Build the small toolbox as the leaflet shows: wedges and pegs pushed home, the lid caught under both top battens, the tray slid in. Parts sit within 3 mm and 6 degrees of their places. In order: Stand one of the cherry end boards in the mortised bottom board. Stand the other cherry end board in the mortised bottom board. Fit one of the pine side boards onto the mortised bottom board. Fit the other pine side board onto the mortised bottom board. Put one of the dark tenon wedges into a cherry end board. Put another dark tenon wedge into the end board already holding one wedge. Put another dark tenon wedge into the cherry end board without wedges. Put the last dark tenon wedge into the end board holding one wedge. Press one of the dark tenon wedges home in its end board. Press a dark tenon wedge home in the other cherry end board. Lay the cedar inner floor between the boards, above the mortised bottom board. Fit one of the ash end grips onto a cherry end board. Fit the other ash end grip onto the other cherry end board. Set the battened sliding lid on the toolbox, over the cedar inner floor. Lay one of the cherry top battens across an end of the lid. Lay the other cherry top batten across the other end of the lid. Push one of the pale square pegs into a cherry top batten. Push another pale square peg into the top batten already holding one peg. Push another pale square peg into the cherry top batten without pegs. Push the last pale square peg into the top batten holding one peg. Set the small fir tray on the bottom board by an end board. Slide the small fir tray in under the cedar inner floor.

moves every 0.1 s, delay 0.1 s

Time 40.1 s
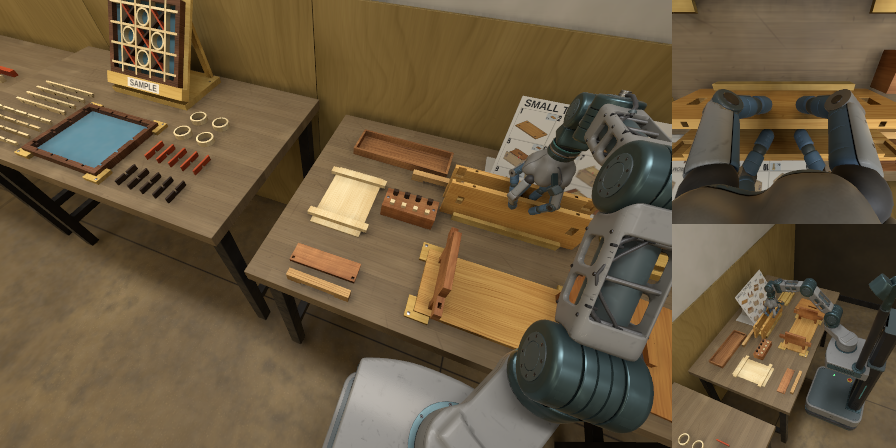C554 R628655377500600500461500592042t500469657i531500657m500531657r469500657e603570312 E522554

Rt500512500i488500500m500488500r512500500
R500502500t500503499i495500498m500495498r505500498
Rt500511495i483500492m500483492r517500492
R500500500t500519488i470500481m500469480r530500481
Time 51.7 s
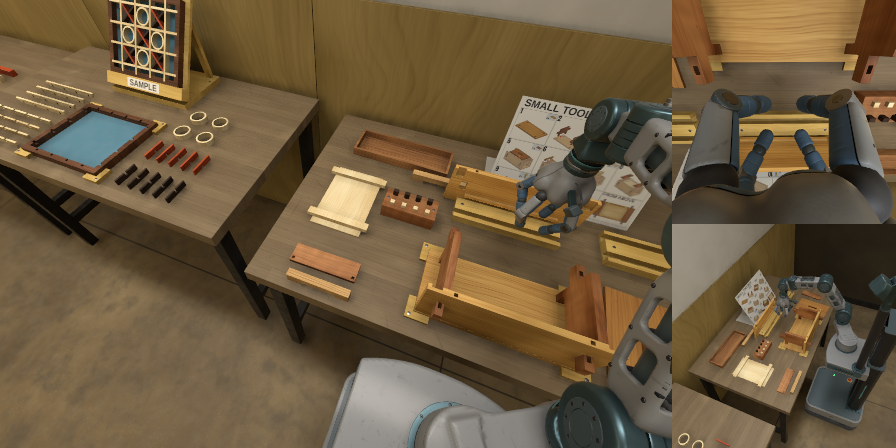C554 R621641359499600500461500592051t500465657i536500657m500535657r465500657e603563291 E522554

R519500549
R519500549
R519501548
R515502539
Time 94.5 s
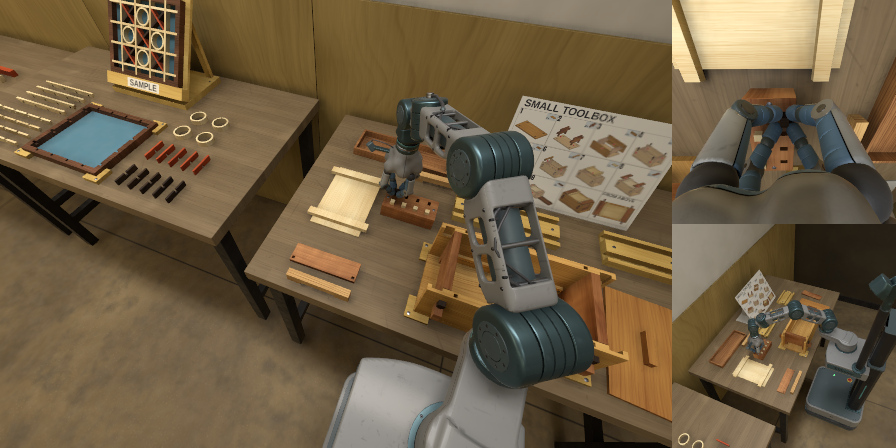C554 R548669402501600501592499539014t500485657i517500657m500518657r483500657e560581334 E522554

R500488500t500508496i487500493m500487493r513500493
R500476500i486500493e502494495
R501469499t500509496m500487493r513500493
R503467497
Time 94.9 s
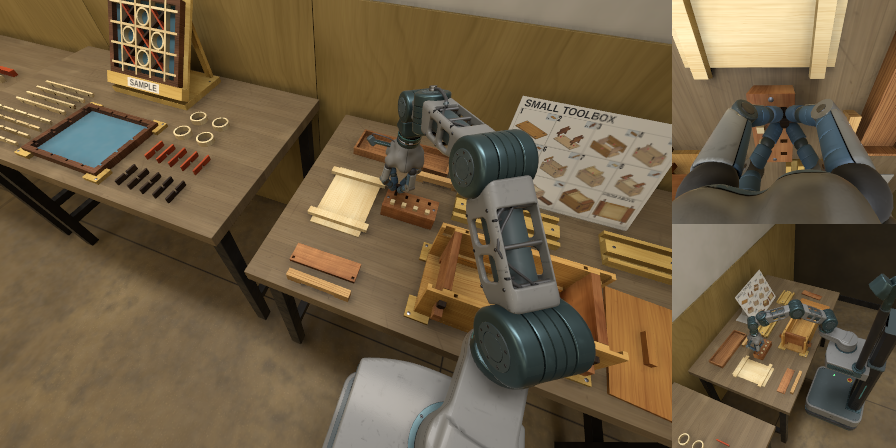C554 R548660402501600501592499539014t500485657i516500657m500518657r484500657e561579332 E522554

R510471487
R518475474
R527479464
R530483459
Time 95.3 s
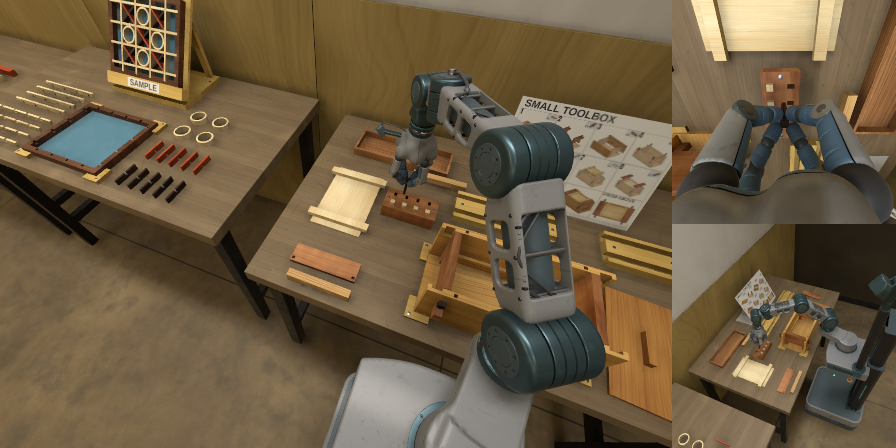C554 R555649393501600501592499539014t500485657i516500657m500518656r484500657e567568322 E522554

R530486457
R530486457
R531486457
R531487458
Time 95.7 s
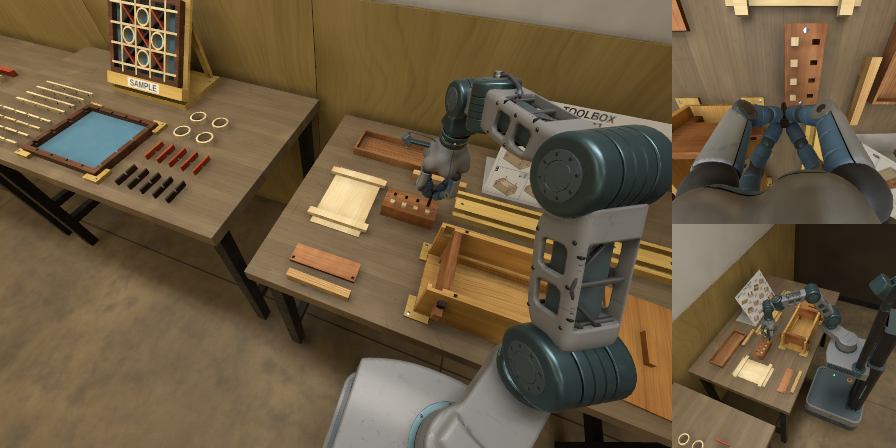C554 R568643374501600502592499539014t500485657i516500657m500518656r484500657e577558304 E522554

R530489460498500500500
R526493464
R517503476
R509511488
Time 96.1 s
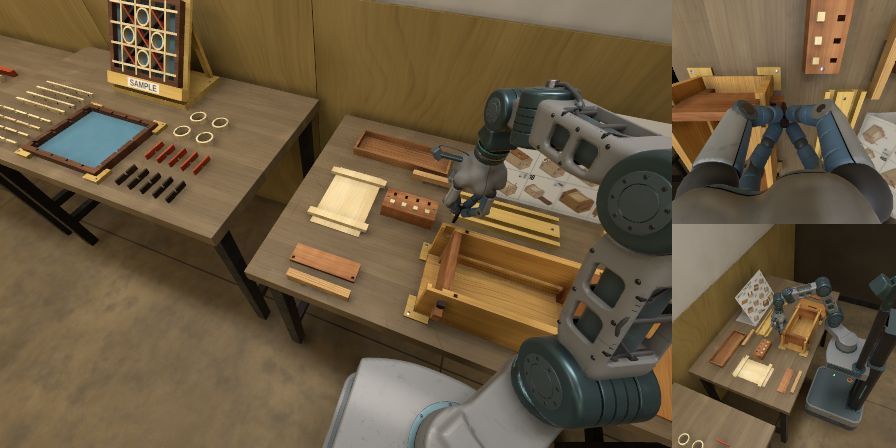C554 R579641360501600501592499539013t500485657i516500657m500518656r484500657e583553291 E522554

R503510496
hold
hold
hold
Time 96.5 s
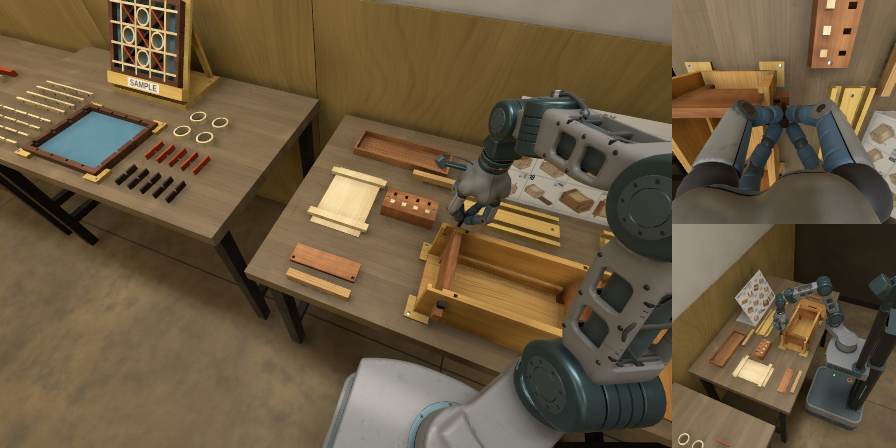C554 R580643358501600500592499539013t500485657i516500657m500518656r484500657e584553291 E522554

R498501497501501500500
R496501493502501499500
R496502492502501499500
R497504494
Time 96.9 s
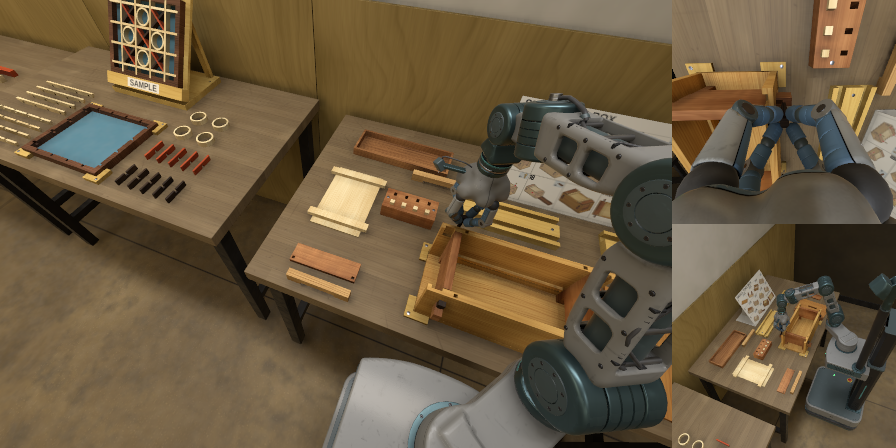C554 R578644356502600502593498537013t500485657i516500657m500518656r484500657e584552288 E522554

R499505497
R500505499e503503499
R500504500
R500503500
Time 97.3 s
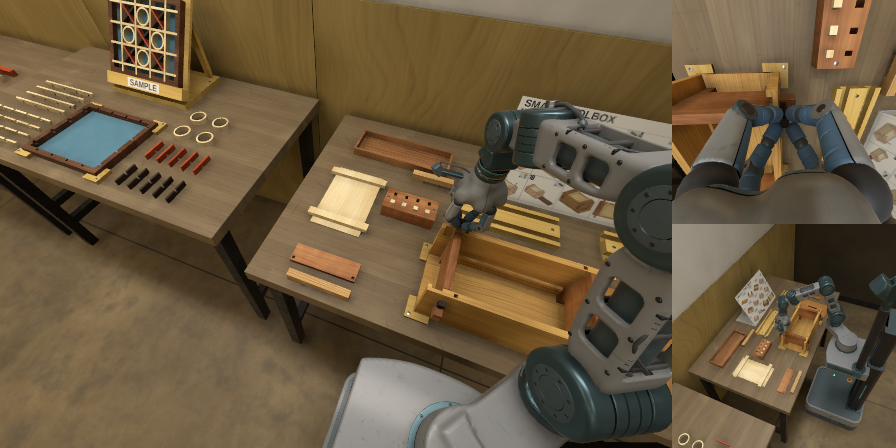C554 R578646355502600502593498537013t500485657i516500657m500518656r484500657e584553288 E522554

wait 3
Rt500504498i493500496m500493497r507500497
R500499500t500501500i499500500m500500501r501500500
Rt500498500i502500500m500502500r498500500
Rt500496500i504500500m500504500r496500500
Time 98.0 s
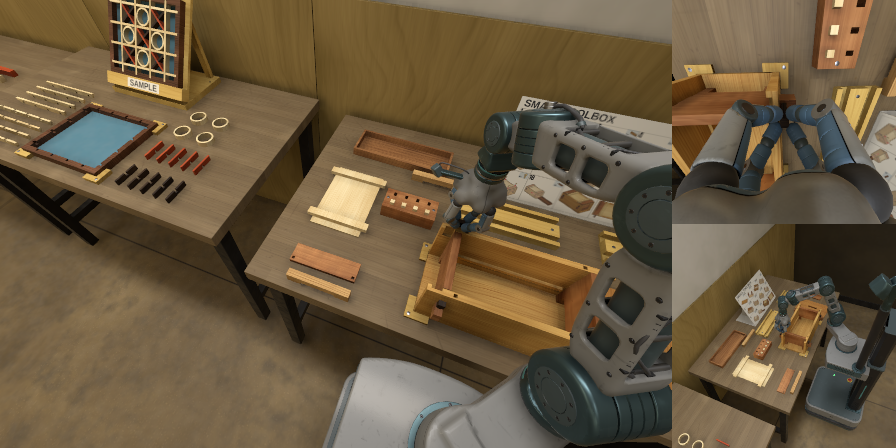C554 R578646355502600502593498537016t500484658i518500658m500519658r482500657e584553288 E522554

Rt500495499i504500499m500504499r495500499
hold
Rt500496500i503500500m500501500r498500500
Rr499500501
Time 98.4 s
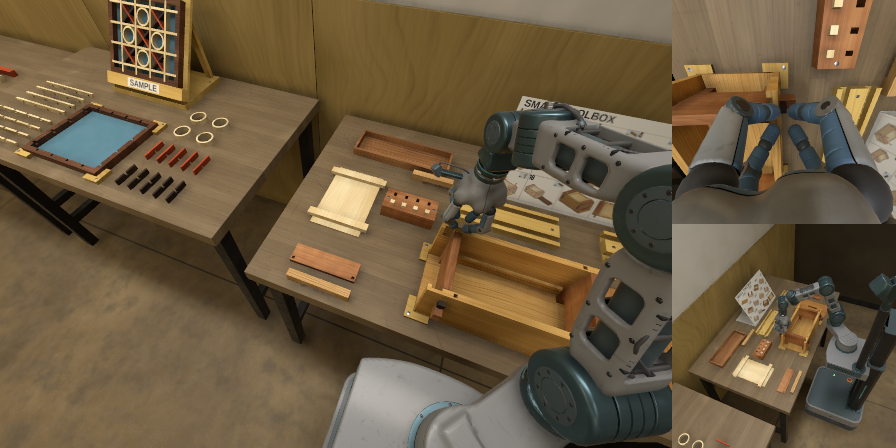C554 R578646355502600502593498537026t500478657i522500657m500523657r478500657e584553288 E522554

Rr499500501
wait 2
R502494499500497500500t500487501i513500501m500513501r487500500
R504489499500494500500t500475501i525500501m500525501r475500500
R507491499500489500500t500474500i527500500m500527500r473500500
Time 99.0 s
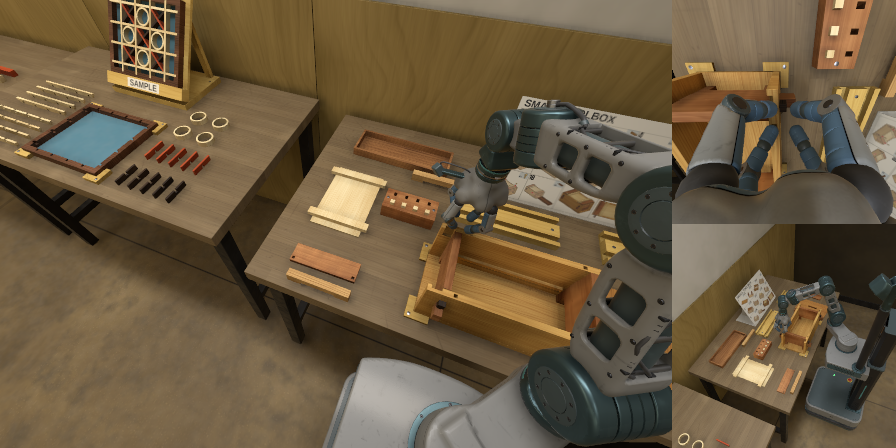C554 R579644355501600502591498541048t500466658i533500658m500532658r467500658e585552287 E522554

R509497498499484500500
R511499498499481500500
R511499498499480500500
R511499498499481500500
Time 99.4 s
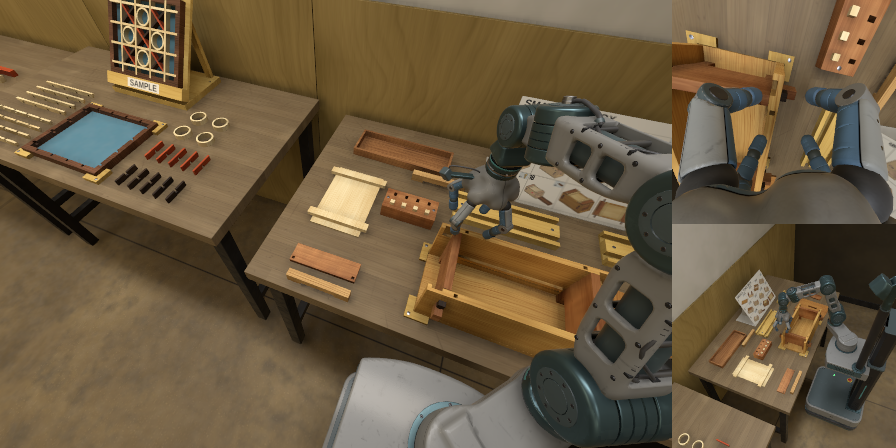C554 R583643354501600501577499564083t500449657i551500657m500551657r449500658e586552286 E522554

R511500498499481500500
R511499497500481500500
R511499497500481500500
R510499497499481500500
